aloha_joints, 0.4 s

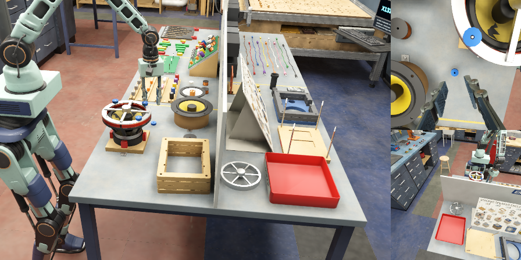R joints -16 33 0 105 0 41 84, 498 133 123, 1 1 -100, -93 -36 -1, 40. Torso joints 436. Base. Camera 739 -1230 831, -3 85 -53, 100 6 4
[-0.272, 0.579, 0.003, 1.839, 0.007, 0.713, 1.475, 0.29, 0.436, 0.000, 0.000, 0.000]

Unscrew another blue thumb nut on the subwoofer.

[-0.356, 0.374, -0.130, 1.916, 0.078, 0.851, 1.887, 0.29, 0.436, 0.000, 0.000, 0.000]
